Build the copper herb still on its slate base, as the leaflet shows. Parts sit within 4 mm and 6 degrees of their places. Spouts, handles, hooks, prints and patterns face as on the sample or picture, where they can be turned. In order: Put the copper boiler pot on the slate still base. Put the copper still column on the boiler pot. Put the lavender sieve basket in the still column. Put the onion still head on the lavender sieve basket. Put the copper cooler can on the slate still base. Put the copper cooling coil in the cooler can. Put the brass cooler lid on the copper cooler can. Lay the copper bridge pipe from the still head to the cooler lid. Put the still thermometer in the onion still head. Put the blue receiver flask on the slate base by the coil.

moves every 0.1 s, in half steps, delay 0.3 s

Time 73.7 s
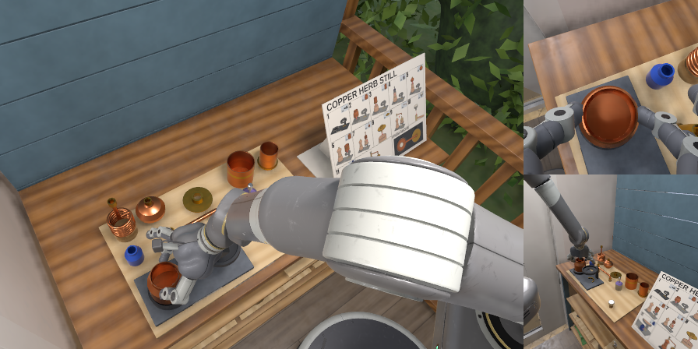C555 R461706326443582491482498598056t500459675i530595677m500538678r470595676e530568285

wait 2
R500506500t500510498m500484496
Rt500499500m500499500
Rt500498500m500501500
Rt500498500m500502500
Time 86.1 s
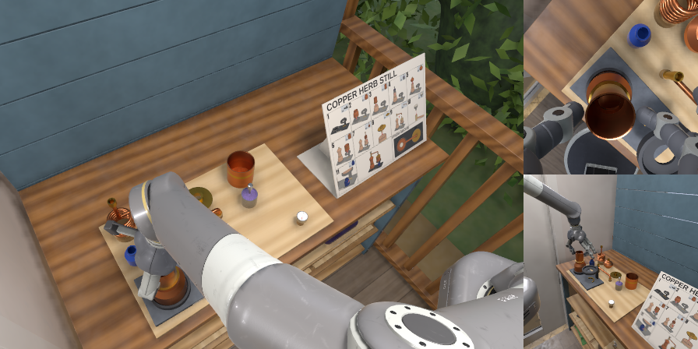C555 R461691325484599506524498597064t500455676i530606671m500542678r470608670e531576258

R502478499r500506495
R512462505503500501500t500508500i500504496m500492500r500504497
R528450520503502505500t500512500m500488500
R545452540504506509500t500512500m500488500
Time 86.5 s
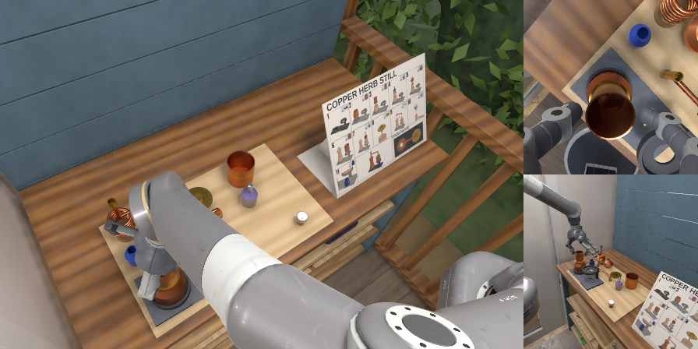C555 R461690325484599506524498597065t500455676i530622660m500543678r470622659e532576256

R557466561506510513500t500511500m500489500
R562484574508510516500t500505499i500499501m500493499r500498501
R562500583508510516500t500502500i500501500m500498500r500499500e514464533
R561512586508510516500t500504499i500500501m500494499r500499500e505474542
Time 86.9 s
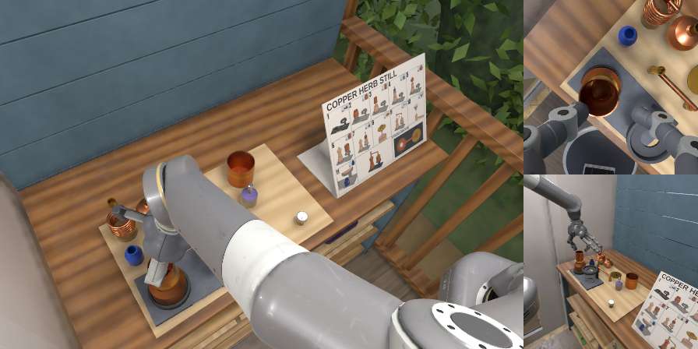C555 R468679331479597509527497596043t500465676i530624657m500531678r470625656e538566257

R560520584508510516500t500511497i500495505m500484495r500496504e503478550
R562526581508512516500t500501500i500499501m500498500r500501500e501482555
R563530578508512516500t500507499i500498501m500492498r500497503e495490556
R565532577508510516500t500497502i500503497m500509503r500502498e486504552
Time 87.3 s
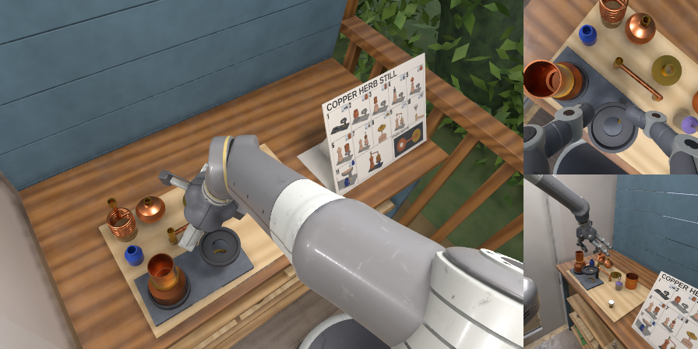C555 R481679349468593516534495594030t500471675i530625657m500524677r470623658e540559267

R564536575509510518500e474524546
R563540573509512518500e462542541
R562542572511512517500
R559542569511510517500
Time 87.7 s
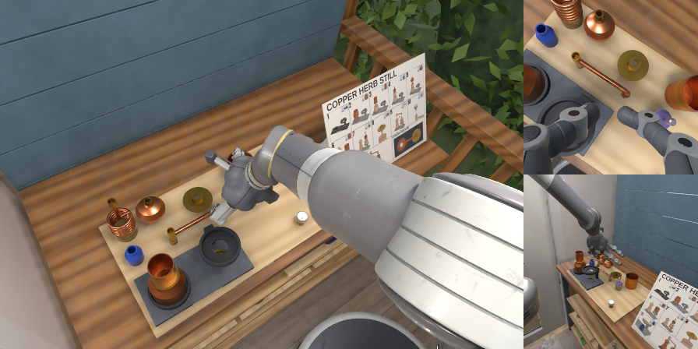C555 R495686367458588524543495590023t500475675i530623658m500521677r470623659e536560279

R554544565508510516500
R540544549506508513500
R516540528504504507500
R499528512
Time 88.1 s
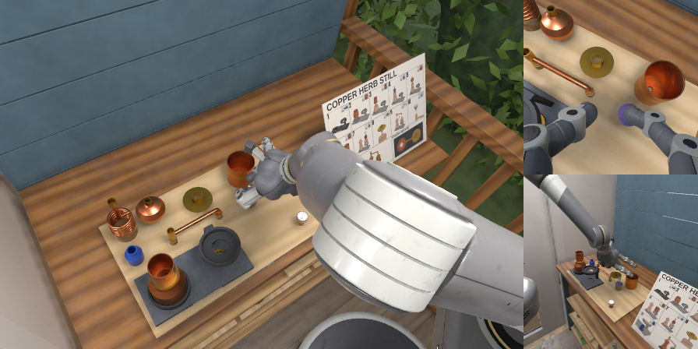C555 R508694382450580534551495586030t500472676i530625657m500526678r470624657e527574290

hold
R500504500
hold
hold
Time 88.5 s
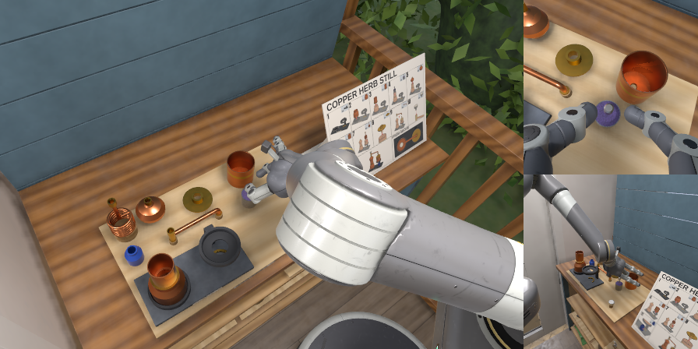C555 R511701388447577537553496585030t500472676i530625657m500526678r470625657e524581295

R496510502
R495518503501502502500
R493526504
R491530504
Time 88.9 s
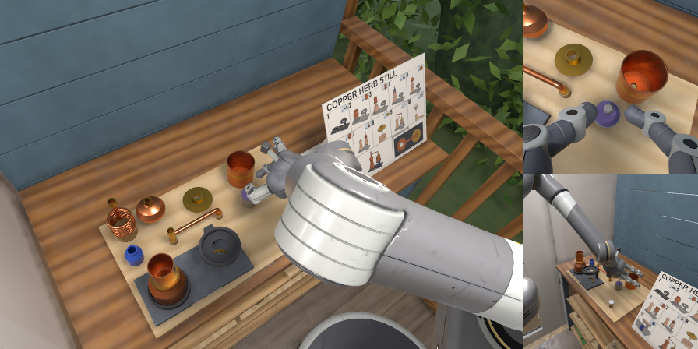C555 R511701388448577537553496585030t500472676i530625657m500526678r470625657e524581294

R492526506
R497518504
R498508501
hold
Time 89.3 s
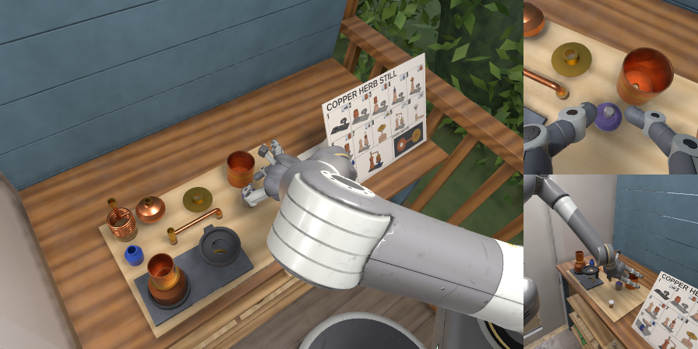C555 R509707389447576537554496584030t500472676i530625657m500526678r470625657e521587295

hold
hold
hold
hold
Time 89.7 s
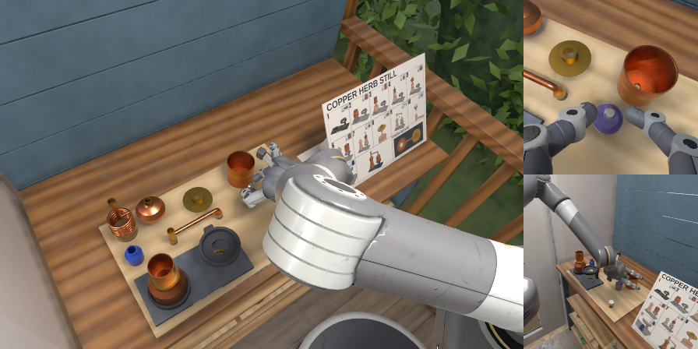C555 R509708390447576538554496584030t500472676i530625657m500526678r470625657e521588296

hold
R501502502
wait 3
Rt500505500m500495500
hold
Rt500505500m500495500
Rt500505500m500495500
Rt500505500m500495500
Rt500505500m500495500
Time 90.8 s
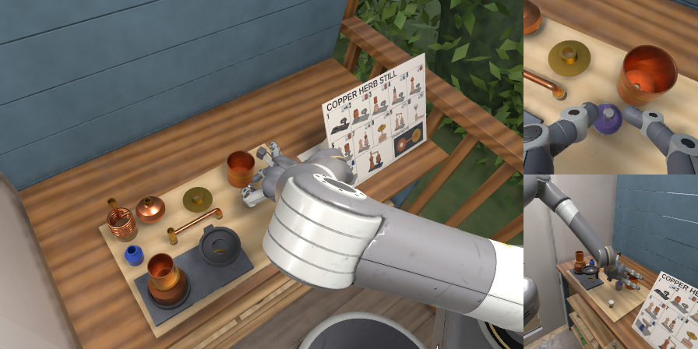C555 R509708390447576538554496584023t500476676i530625657m500522678r470625657e521588296

Rt500505500m500495500
Rt500505500m500495500
Rt500503499i500499501m500495498
Rt500510496i500494505m500484493r500494505
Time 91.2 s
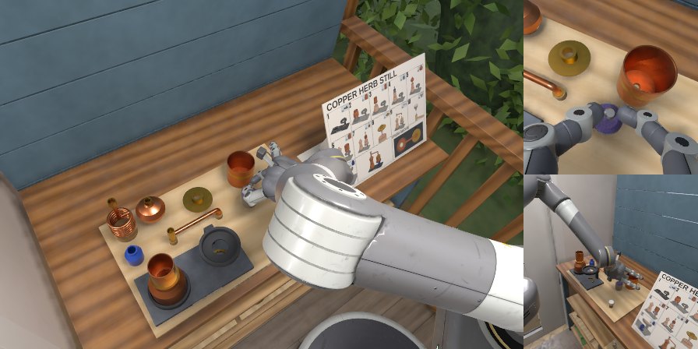C555 R509708390447576538554496584012t500481676i530625657m500517678r470625657e521588296

Rt500516492i500493506m500474487r500493506
Rt500518491i500492506m500472486r500492506
R499500498t500519491i500492506m500472486r500492506
R499494498t500518492i500492506r500492506
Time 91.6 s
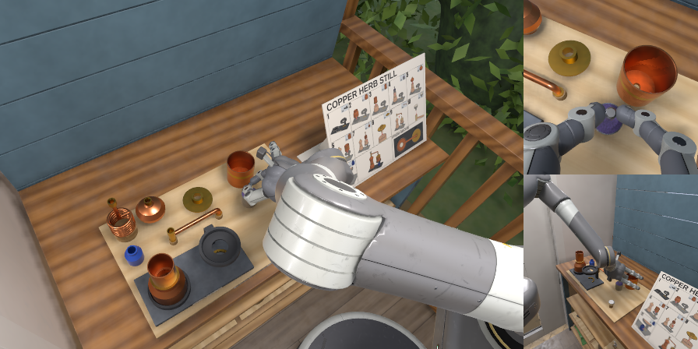C555 R509708390447576538554496584009t500483676i530622659m500515678r470622659e521588296

R496482493i500492505m500471486r500492505
R490468485500498500500i500492505r500492505
R483454475i500492505r500492505
R477442462500496500500i500492505r500492505
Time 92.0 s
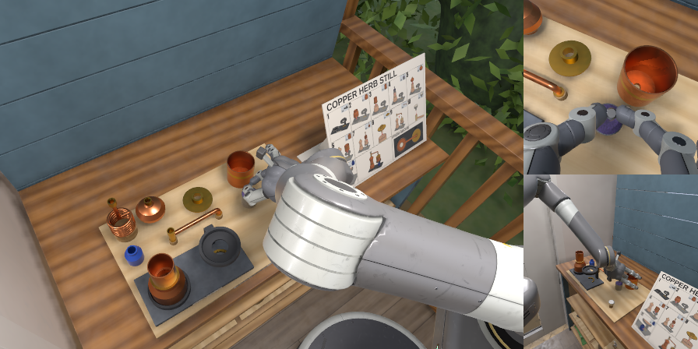C555 R509707389447576538554496584008t500484675i530613666m500515678r470613666e521588295

R468434453500494500500i500492505r500492504
R464432446500494500500i500493504r500493503
R460432442500494500500r500494503
R457434441500492500500
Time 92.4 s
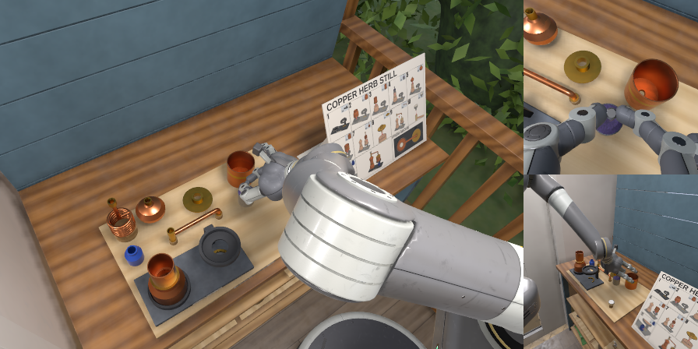C555 R504695383446576537552496585007t500484675i530602673m500515678r470602673e527573286

R453436441500492500500
R450438440500492500500
R449442438500490500500
R447448435500490500500
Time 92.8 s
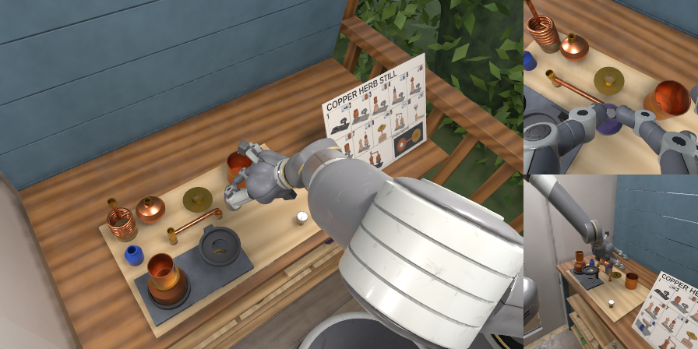C555 R495680370444576534547495588007t500484675i530597676m500515678r470595676e539558274

R446454433500490500500
R445460429500490500500
R443468426498490501500
R444476423498488501500
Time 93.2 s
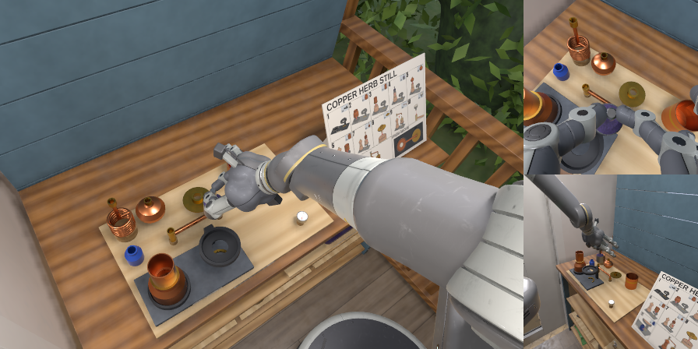C555 R484668356442576530541495591007t500484675i530597676m500515678r470595676e551547267

R447488424500488500500
R450500427500488500500
R458510438500488500500
R468514453498488501500
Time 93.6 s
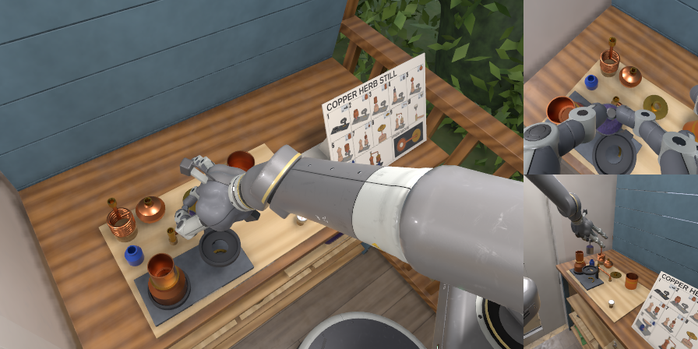C555 R472661339440576525534496594007t500484675i530597676m500515678r470595676e559543263

R480516470498492501500
R488512481500494500500
R495508489
hold
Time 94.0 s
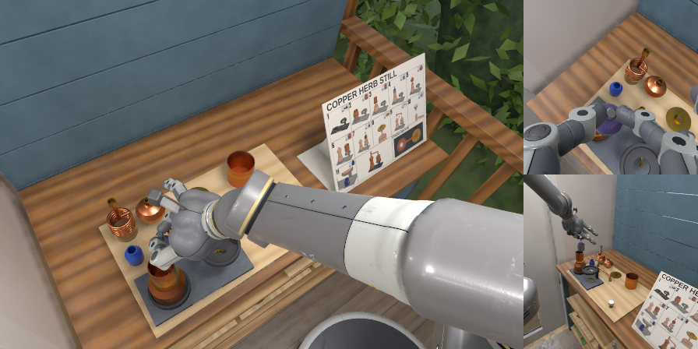C555 R463663327438576520526496597007t500484675i530597676m500515678r470595676e557545259

hold
hold
R500512500503500501500
R497522499504500500500
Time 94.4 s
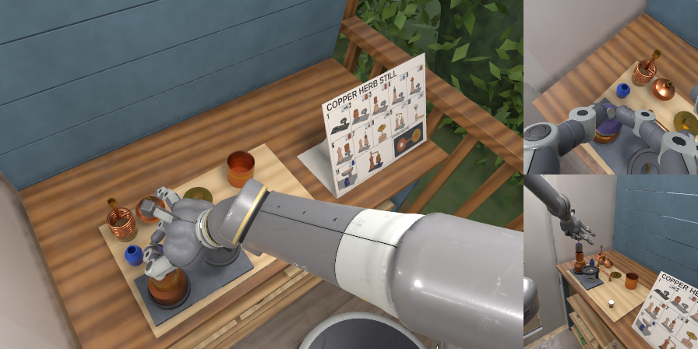C555 R462664325438576519524495597007t500484675i530597676m500515678r470595676e556546259

R497524499
R500522500
R503528501501500502500
R502538499
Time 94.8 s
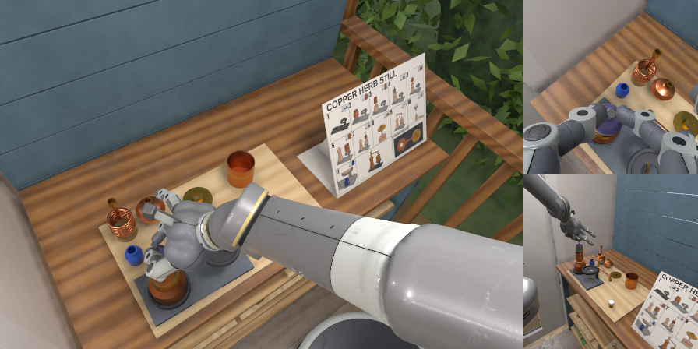C555 R462667325438576520524493597007t500484675i530597676m500515678r470595676e554549256

R500546500
R498552501
R501552502
R502546499
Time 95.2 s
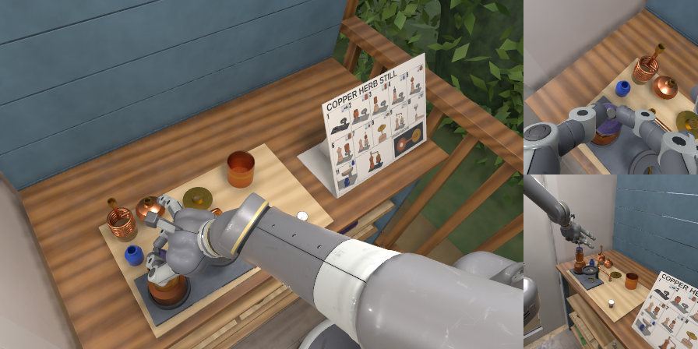C555 R462673325438575521524493597007t500484675i530597676m500515678r470595676e548557251

R502534499
R501522502
R501512502
hold
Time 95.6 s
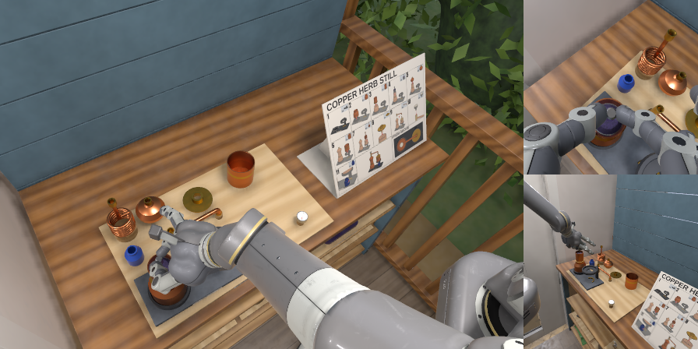C555 R462684325438575521524493597007t500484675i530597676m500515678r470595676e542566248

hold
hold
Rt500509497m500485494
Rt500499500m500499500
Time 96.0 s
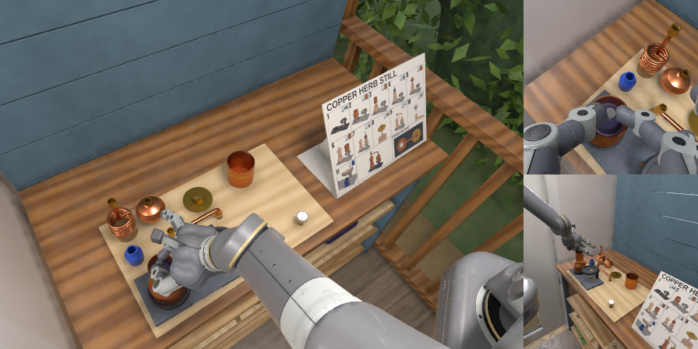C555 R462685325437575521524493597007t500484675i530597676m500515678r470595676e542567247

Rt500498500m500501500
Rt500497500m500502500
R500504500t500497500m500503500
Rt500497500m500503500
Ri500504498r500504498
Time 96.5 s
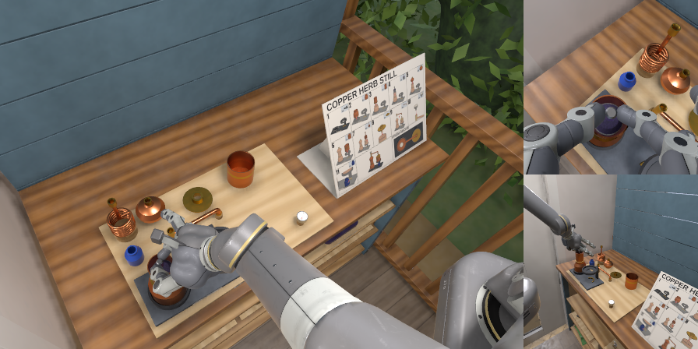C555 R462685325438575521524493597012t500481676i530597676m500517678r470595676e542567247

hold
Rt500498500
hold
R500494500t500498500
R500480500
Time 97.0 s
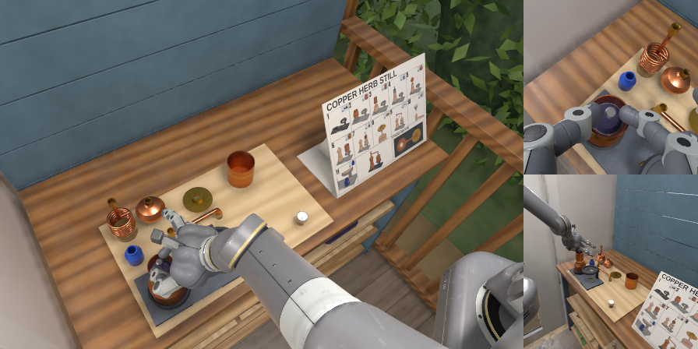C555 R462685325438575521524493597017t500479675i530600674m500520678r470598675e542567247

R495466513i500507496r500508496
R485456537500502500500i500515491m500501500r500516491
R477466565499502503500t500492501i500515490m500508500r500516490
R475494584i500512491m500508500r500514490
R477520594499500503500t500493500i500509492r500511491
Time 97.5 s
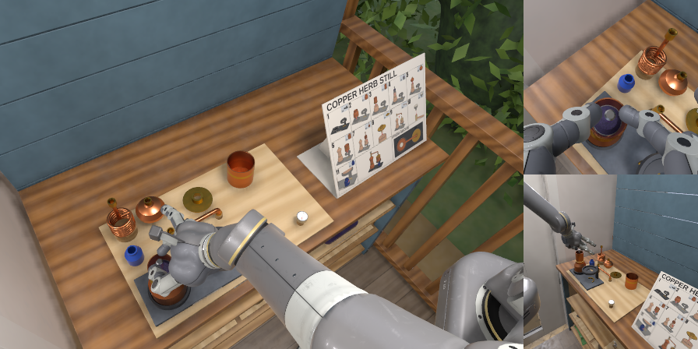C555 R461680327437575521524493597019t500478675i530604672m500520678r470603673e544561252

R477534594500502504500i500511491m500503500r500508493
R479544589500502504500
R479552584500502504500i500508493r500503498
R478560582500502504500i500503497
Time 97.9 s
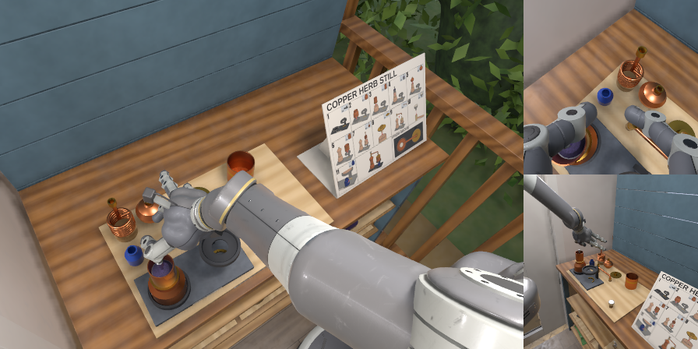C555 R456679345436574521525494597034t500470676i530616664m500528678r470621660e534567265

R478566578498502505500
R479566571
R480564563500500504500
R481556547
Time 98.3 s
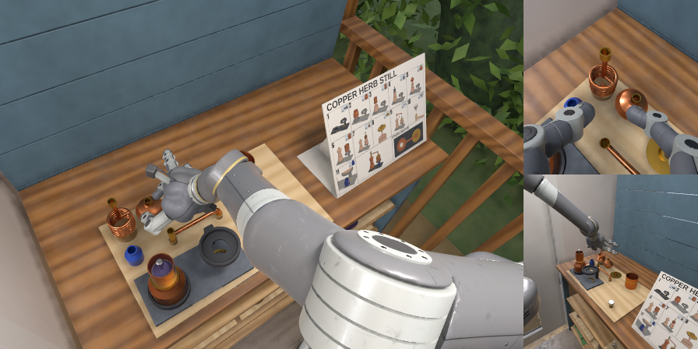C555 R451691364435573522527495596036t500469676i530624657m500528678r470625657e524582279

R484544526
R490528507
hold
R499504498
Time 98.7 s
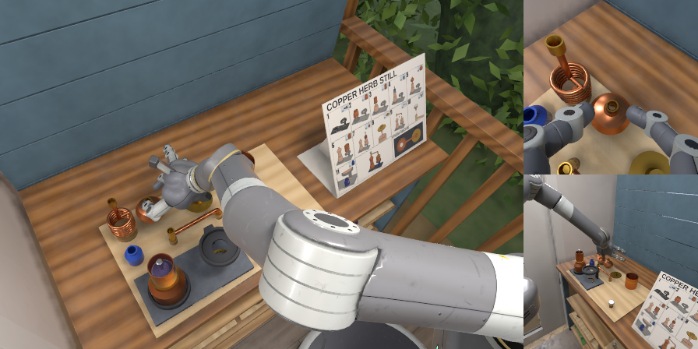C555 R446703376433572521527497596036t500469676i530624657m500528678r470625657e519594289

hold
hold
R496510500
R492520502
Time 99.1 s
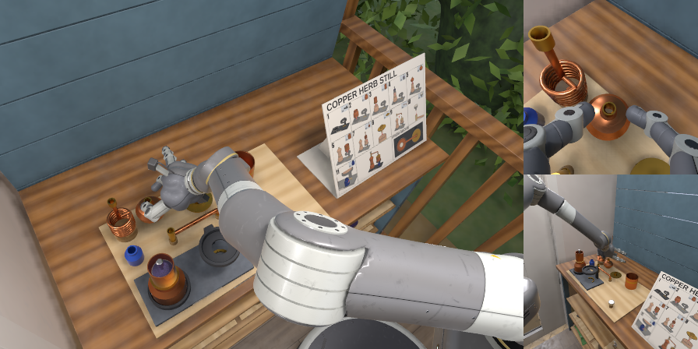C555 R446706377433571521527496596036t500469676i530624657m500528678r470624657e518596289

R489528505501502502500
R489530505
R491526504
R495518503
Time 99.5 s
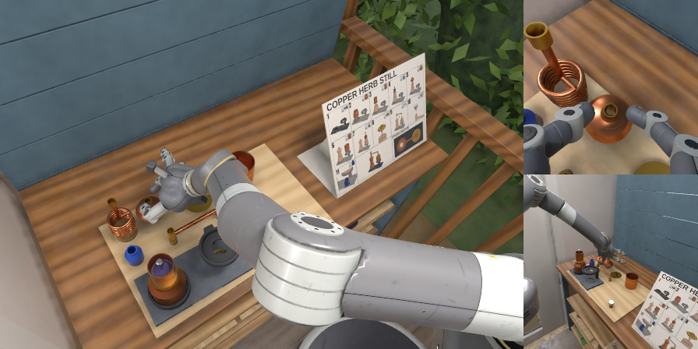C555 R444709377433571522527496596036t500469676i530625657m500528678r470625657e518599289

R498510501
hold
hold
Rt500504500m500495500
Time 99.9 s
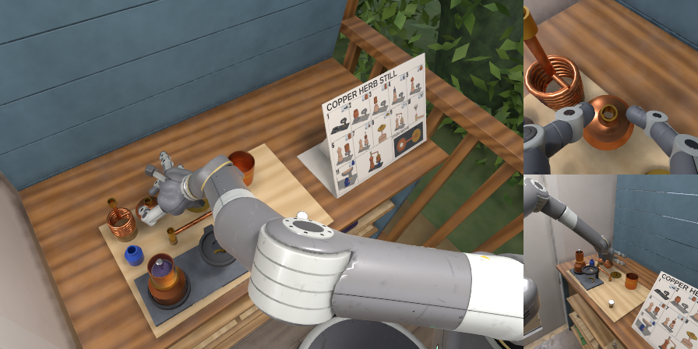C555 R442713378433571522528496596036t500469676i530625657m500528678r470624657e517603290

Rt500505500m500494500
hold
Rt500504500m500494500
Rt500504500m500494500
Rt500504500m500494500
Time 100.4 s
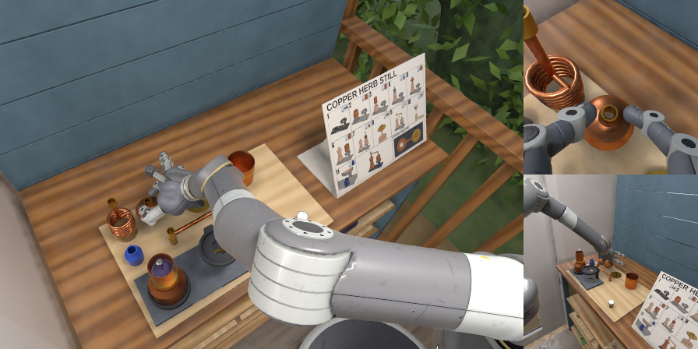C555 R442713378433571522528496596027t500473676i530625657m500523678r470624657e517603290

Rt500504500m500494499
Rt500504500m500494499
Rt500499500m500499499
Rt500506498i500497503m500489496r500498502
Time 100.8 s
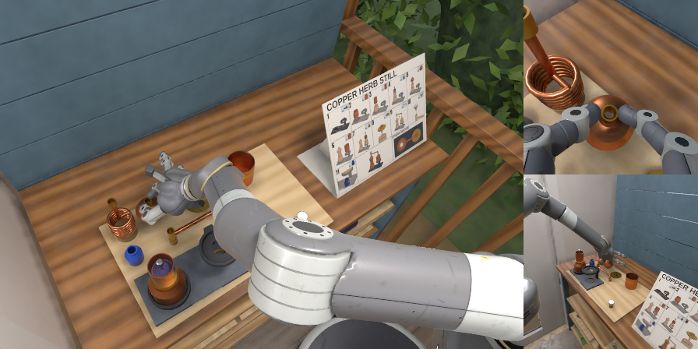C555 R443713378433571522528496596015t500478676i530625657m500516678r470624657e517603290

Rt500513494i500493506m500478490r500494505
Rt500519492i500493506m500472486r500492506
Ri500492506m500474487r500492506
R502496499i500492506m500473487r500492506
R505486497i500492506r500492505
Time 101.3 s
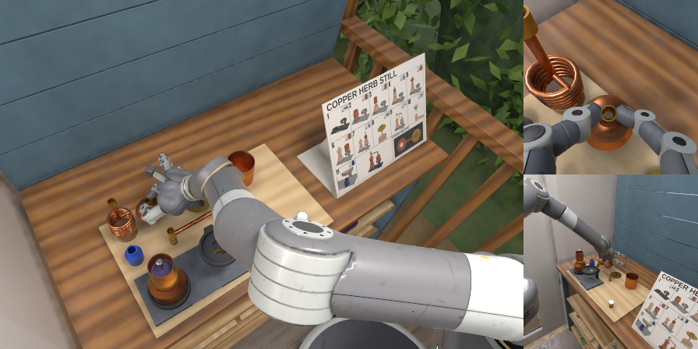C555 R442713378433571522528496596012t500479675i530619662m500514677r470619662e517603290

R514470493i500492505r500492505
R523454488i500492505r500492505
R531438482i500492505r500492505
R535426471500498500500i500492504r500492505
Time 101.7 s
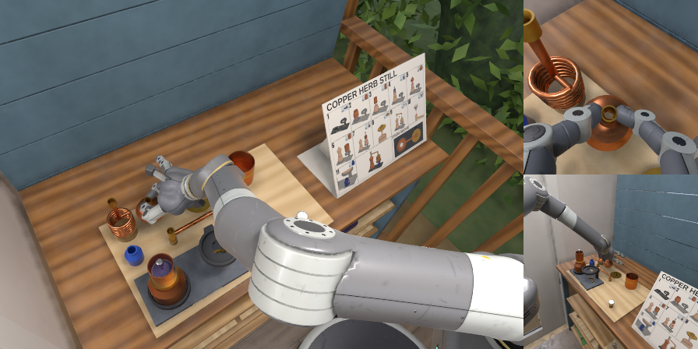C555 R444709377433571522528496596012t500479675i530610669m500514677r470609669e518599289

R537420457r500492504
R534418447
R528418439499498498500i500495502
R522420431r500497501
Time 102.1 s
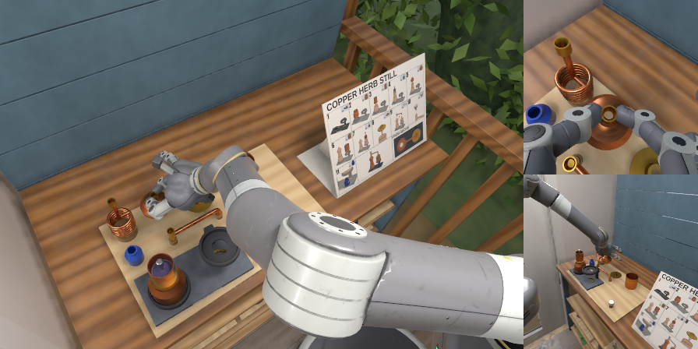C555 R451694371432570522527496596012t500479675i530599674m500514677r470599674e522584282

R519424426500498500500
R518428420
R519436417499498498500
R520444414
